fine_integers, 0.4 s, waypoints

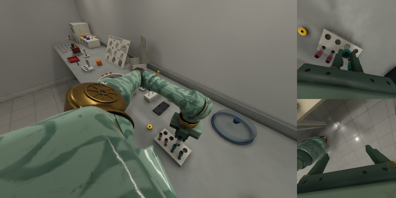R 199 -678 196, 0 0 -100, 0 -100 0, 110. L 343 204 97, 1 -1 -100, 56 -83 1, 25. Base. Head 65 43. Camera 122 75 528, 31 66 -68, 91 -42 0
19868,-67763,19626,31407,7,-44,11000,34270,20444,9678,29992,9116,52,2467,0,0,0,11324,7507

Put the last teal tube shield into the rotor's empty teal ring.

19835,-67727,19645,31405,8,-41,11000,33363,35574,15581,28804,11616,1464,1971,7,-14,1,11317,7506
